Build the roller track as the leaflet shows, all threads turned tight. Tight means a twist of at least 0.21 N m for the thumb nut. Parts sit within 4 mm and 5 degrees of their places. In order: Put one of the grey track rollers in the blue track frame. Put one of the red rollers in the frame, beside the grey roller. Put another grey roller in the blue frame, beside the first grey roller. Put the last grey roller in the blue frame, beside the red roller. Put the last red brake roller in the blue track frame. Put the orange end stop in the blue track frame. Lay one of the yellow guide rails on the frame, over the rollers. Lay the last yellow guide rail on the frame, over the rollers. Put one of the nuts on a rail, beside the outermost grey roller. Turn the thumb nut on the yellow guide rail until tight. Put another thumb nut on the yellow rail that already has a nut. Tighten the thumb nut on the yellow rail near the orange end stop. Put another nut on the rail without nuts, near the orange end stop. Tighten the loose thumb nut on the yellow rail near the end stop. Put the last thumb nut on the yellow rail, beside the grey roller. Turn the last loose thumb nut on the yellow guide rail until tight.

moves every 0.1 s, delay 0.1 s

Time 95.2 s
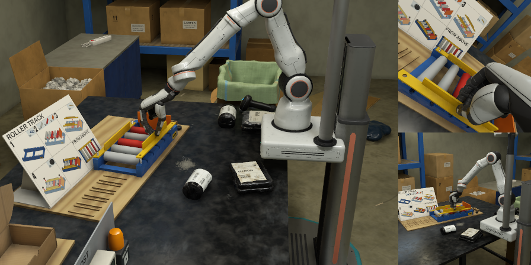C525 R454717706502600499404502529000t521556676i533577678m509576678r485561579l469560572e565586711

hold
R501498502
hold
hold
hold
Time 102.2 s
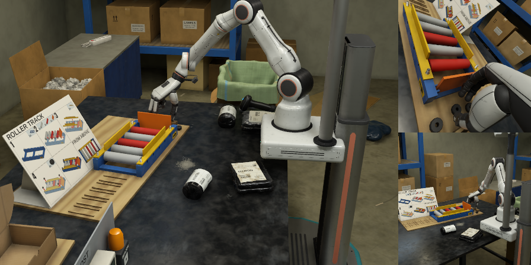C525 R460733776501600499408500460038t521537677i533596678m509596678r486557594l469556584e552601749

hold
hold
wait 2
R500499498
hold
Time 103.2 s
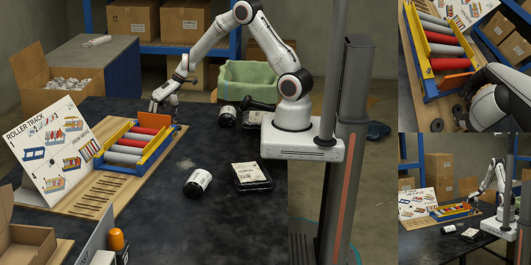C525 R460734775500600500408500460038t521537677i533596678m509596678r486557594l469556584e551601749

R503511502
R502512501501500501500
R502510500
R502506500
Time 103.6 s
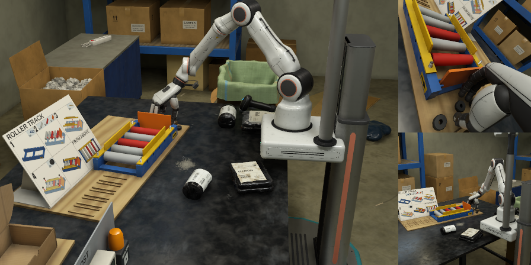C525 R461739776500600500408500460038t521537677i533596678m509596678r486557594l469556584e550603750

R501502500500500500500
hold
hold
hold
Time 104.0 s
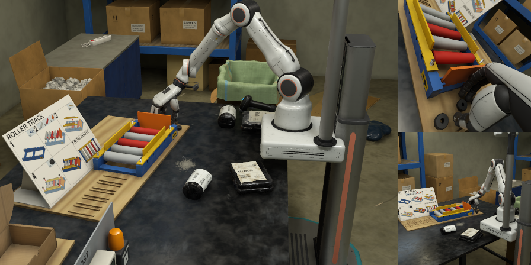C525 R461741776500600500408500460038t521537677i533596678m509596678r486557594l469556584e549604751

hold
hold
hold
Rt500504500i500498500m500497500
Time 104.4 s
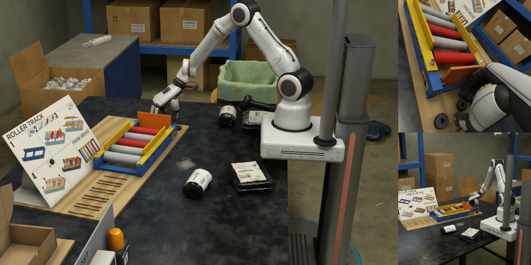C525 R461741776500600500408500460038t521537677i533596678m509596678r486557594l469556584e549604751

Rt500509500i500492500m500491500
Rt500512500i500489500m500488500
Rt500501500i500499500m500499500
Rt500505498i500500499m500499498r500500499l501500499
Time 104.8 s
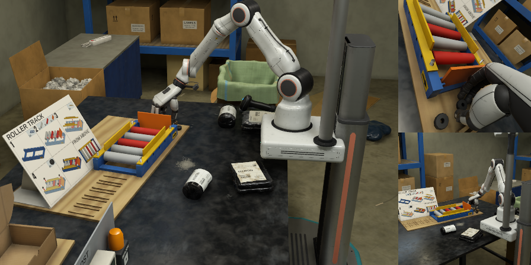C525 R461740776500600500408500460023t521544677i534587678m509588679r486557594l469556584e549604751

Rt501511496i499498498m499496497r500500496l501500496
R501498500t501514496i499495498m499493497r500500496
R501493500t500509497i499496499r500500496l501501496
R501485499t500506498m500495498r500500496l501501496
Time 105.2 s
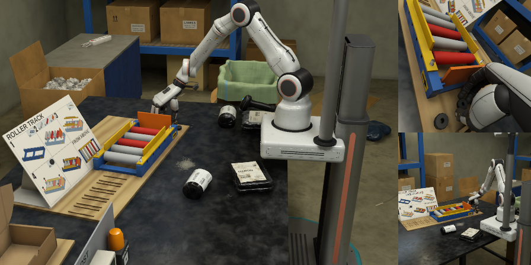C525 R461740776500600500408500460021t522547676i533589677m509589677r486557590l470556581e549604751

R500472499i500497500r500500496
R500461499r500501496l500501497
R499451497500502500500t500508498r500501496l500501497
R497448493500505500500t500510498i499496499r500501496l500501497
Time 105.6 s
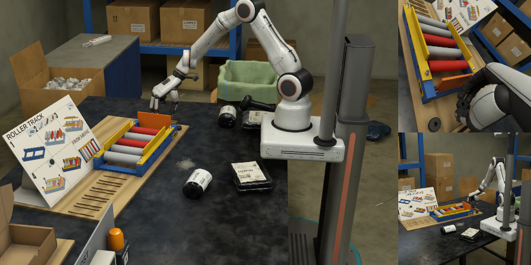C525 R461727776500600501408500461021t522546676i533589678m509589677r486557585l470558576e554599747

R490453482500508499500t500511497m500494498r499501497l500501497
R482463471500509499500t500512497i499495498r499501498
R476477460500510500500i500494498m500493498r499502498
R473490455500511500500l500501499
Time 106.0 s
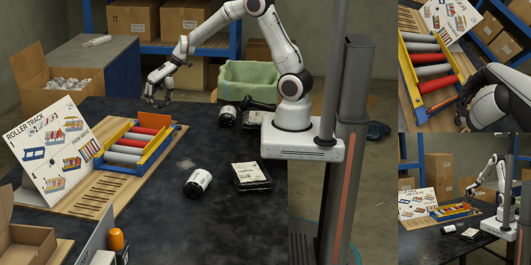C525 R455709767500600501404500472021t521546676i533588677m509589677r486558581l469559573e561591738

R471499453500512500500
R471503454500511500500i499495499r500502499
R473504455500511501500
R475504458500510501500
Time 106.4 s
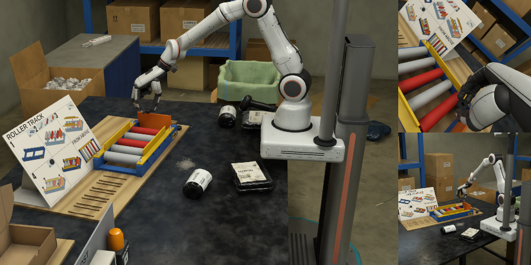C525 R442709747501600500401501489021t521546676i534588677m509589678r486560580l469560572e559590729

R477503461500509501500
R478502465500509501500
R479502467500508501500
R480503468500508501500
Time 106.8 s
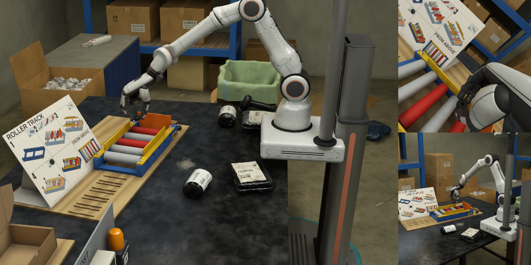C525 R432710731501600500400501503021t521546676i534588677m509589678r486561579l469560572e553592722

R480503468500508501500
R480503467500508501500
R478503464500509501500
R474503459500511501500
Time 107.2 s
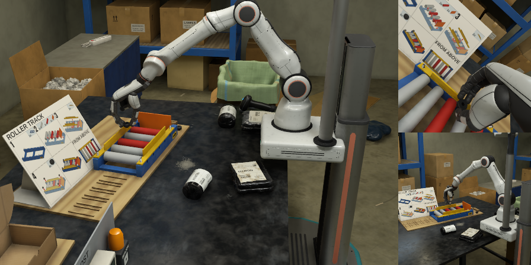C525 R423712716500600500401500515021t521546676i534588677m509589678r486561579l469560572e547595716

R472504456500512501500
R471504454500511501500
R471505455501510501500
R473506458501508500500
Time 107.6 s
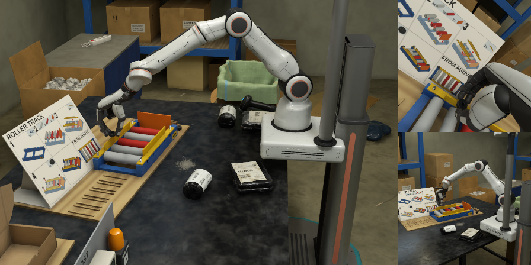C525 R410714696500600500405500531021t521546676i534588677m509589678r486561579l469560572e537604706

R477509464500504500500
R482510471500501501500
R490510483
R496508492t500510498
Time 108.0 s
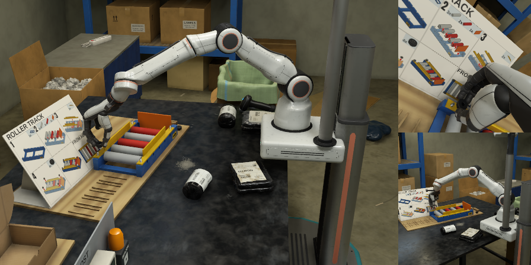C525 R401719682501600501407501537021t521546676i534588677m509589678r486561579l469560572e528616698

R499505499499500501500t499508498i499496499m500494498
Rt499507498i499497499m500495498
hold
Rt500508498
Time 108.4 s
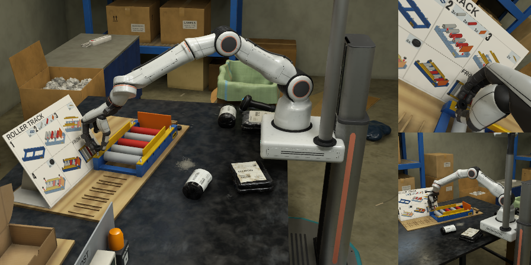C525 R400721680500600500407500537021t521545676i533588677m509588678r486561579l469560572e527619696

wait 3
R502498502
hold
hold
R501499501
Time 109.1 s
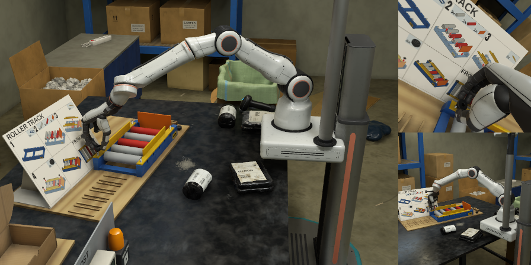C525 R400720681500600500407500537021t521545676i533588677m509588678r486561579l469560572e527618697

hold
R501500501
R500502500
R499503499
R499503498
R500503499
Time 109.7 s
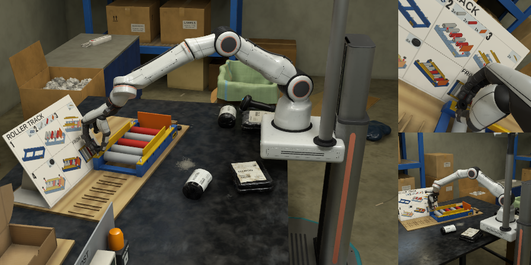C525 R400722680500600500407500537021t521545676i533588677m509588678r486561579l469560572e526619696

R501505500
R501505501
R501504501
R501502501
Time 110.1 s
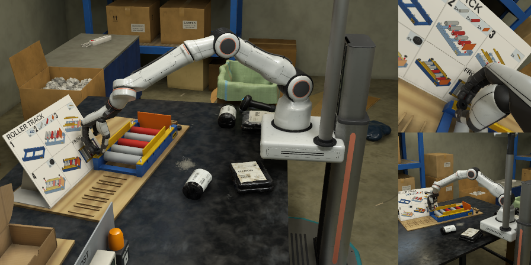C525 R399724680500600500407500537021t521545676i533588677m509588678r486561579l469560572e525621696

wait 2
Rt501505499i500498499m500498499
Rt500501500i500499500m500499500
Rt500499500i500501500m500501500
Rt500499500i500502500m500502500
Rt500498500i500503500m500502500
Rt500497500i500503500m500503500
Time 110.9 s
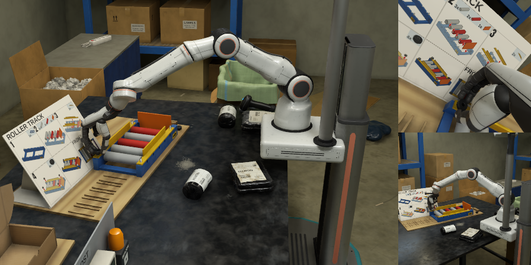C525 R399725680500600500407500537025t521543676i533589677m509590678r486561579l469560572e525621696

Rt500495500i500504500m500504500r500498503l501498503
Ri500503501r500499505l500498505
Ri500503501m500502500r500496507l501497508
Rt501499500r500498508l500499505
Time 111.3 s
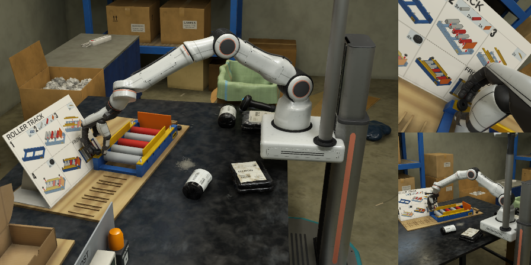C525 R399725680500600500407500537034t520539677i533594678m509594678r486559584l469558576e525621696

R503498506501501502500r500499506l500501504
R510497517503501508500r500501505l500500502
R512497521504500510500r500500503l501500502
R500498510502499506500r500500503
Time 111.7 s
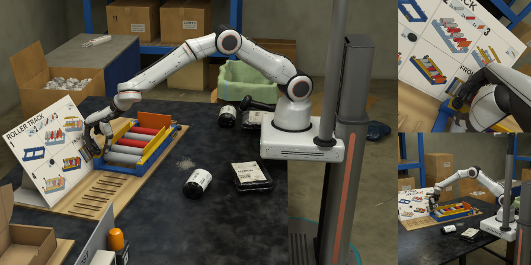C525 R401724684493600503408492537035t521538676i533595678m509595678r486558592l469557582e527617697

R486500494l501499502
R483501480r500500501
R489499472
R498498472l500499501
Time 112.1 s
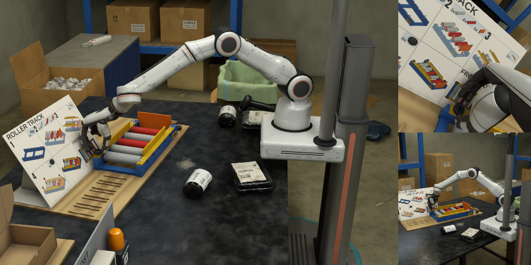C525 R396724681491599504407490537041t517532677i533595678m509595678r486557594l470556584e526619696

R508499479t504506499
R518498494t501502500
R521497508t500500501
R519499522t499499500
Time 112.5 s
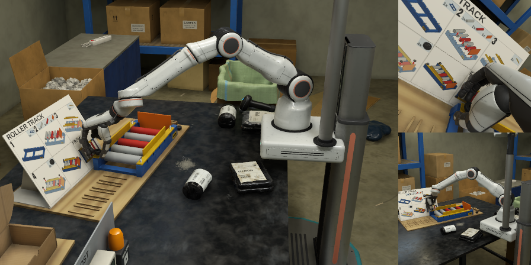C525 R400724674489599504408488536037t522538676i533595678m510599679r486557594l469555584e528619692

R515501531
R506502531m498489498
R496503524500501499500m499495499
R487503509i499495499m500499500
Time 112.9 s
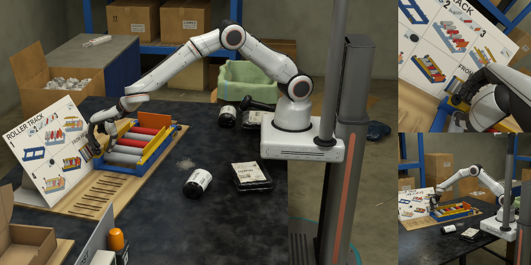C525 R403724685489599504408488536036t521538676i534597678m509594678r486557594l469555584e531613697

R481499493m500502500
R482498480i501500500
R489498473i500501500m500501500
R498498472t505505500
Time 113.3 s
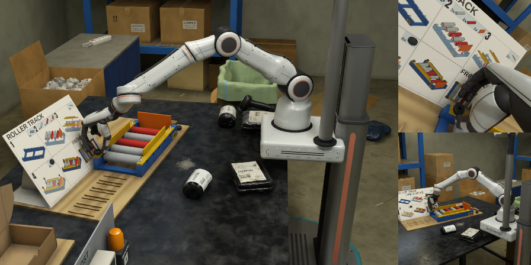C525 R396725681490599504408490537041t516532677i534594678m509595678r486557594l469555584e526619696

R508499480t505506500
R518498494t501502500
R521497508
R519499522t499499500
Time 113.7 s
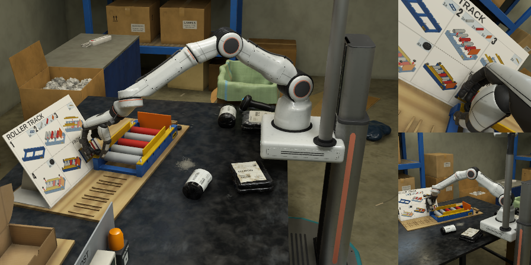C525 R400724674489599504408488536037t522539677i533595678m509598679r486557594l469555584e528619692

R515501531
R506502530m499490498
R496503524i499494499m500496499
R486502510i499494499m500499500
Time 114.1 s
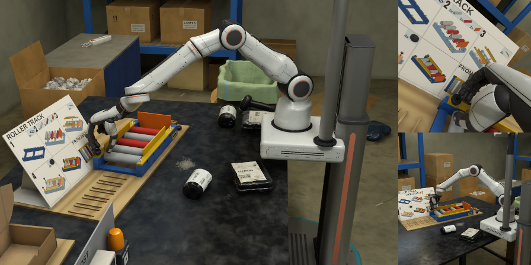C525 R403724685489599504408488536036t521538677i534597678m509594678r486557594l469555584e531613697

R481499493i500499500m500501500
R483498479m500502500
R489499473
R498498472t505504500
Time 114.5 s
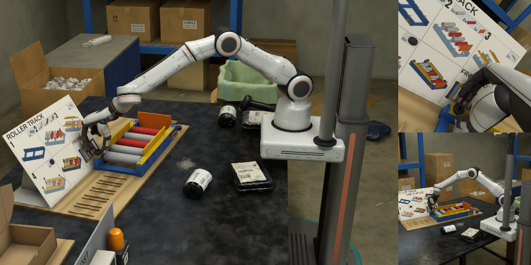C525 R396725680490599504408490537041t517533677i533595678m509595678r486557594l469555584e527619696

R508499480t504506499
R517498494t501502500
R521498509
R520499522t499499500
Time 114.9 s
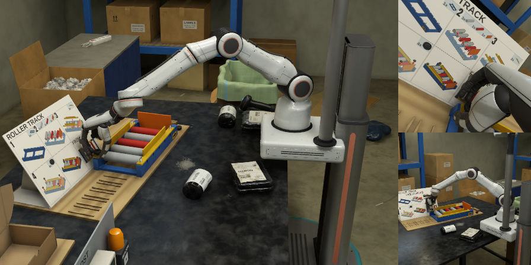C525 R400724674489599505408488536037t522539677i534595678m509599678r486557594l469555584e528619692

R515501530m499493499
R505502530m499490498
R495502524
R486502510i499494499m501500500
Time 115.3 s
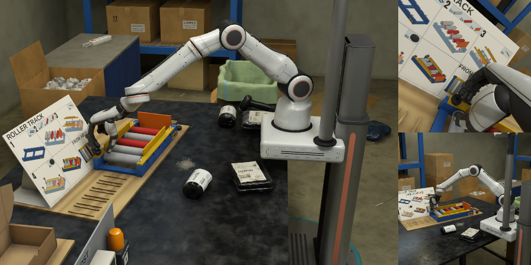C525 R403724685489599504408488536036t521538676i534597678m509594678r486557594l469555584e531613697

R481499493i500499500m500501500
R483499480
R490498473m500501500
R498498472t506504500
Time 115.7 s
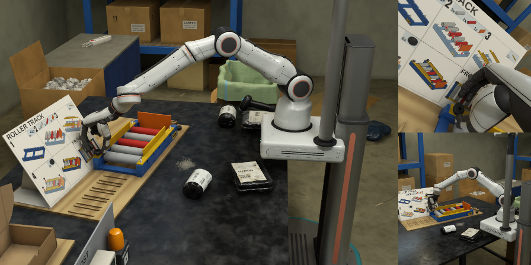C525 R396725681490599504408490537041t516532677i534595678m509595678r486557594l469555584e526619696

R504499478t505506500
R506499490t501502500
R503498498t499500500
hold
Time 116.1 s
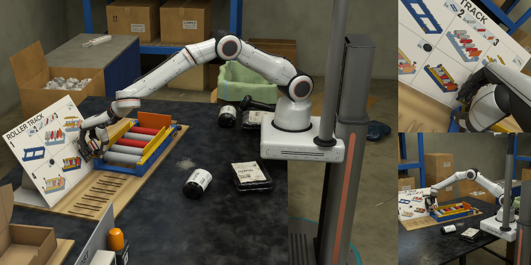C525 R397725673490599505408489537035t522539677i534595678m509595678r486557594l469555584e526621691

hold
R511498504
R520498509
R521498519
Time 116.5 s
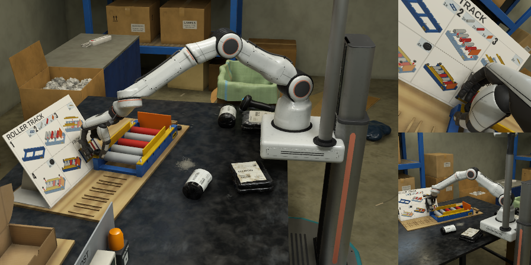C525 R400724674489599504408488536037t521538677i534595678m509597678r486557594l469555584e527620692

R516500529m499495499
R507502532m498490498
R497503526
R488503512i498495499m500499500
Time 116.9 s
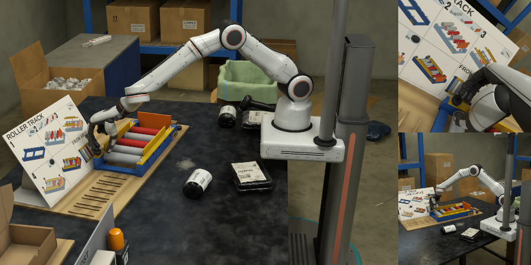C525 R403724684489599504408488536037t521538677i534597679m509595678r486557594l469555584e531613696

R481499496i499499500m501501500
R482498482
R488499473i501501500m500501500
R496498471t505504500
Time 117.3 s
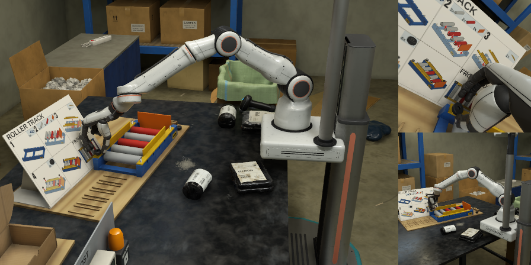C525 R397724681490599504408490537041t516533677i533595678m509595678r486557594l469555584e527619696

R505499476t505506499
R516499491
R522498505t500500499
R520498520t499499500
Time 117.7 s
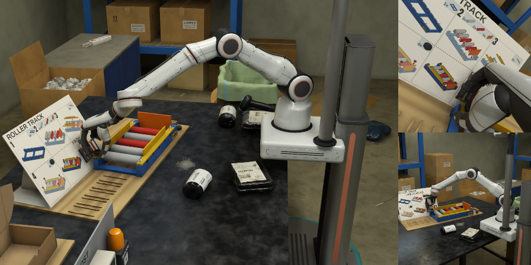C525 R400724673489599505408488536036t522539676i534595678m509597678r486557594l469555584e527620692

R516500530
R507502532m499491498
R497503526i498496499m500495498
R488503513m500499499
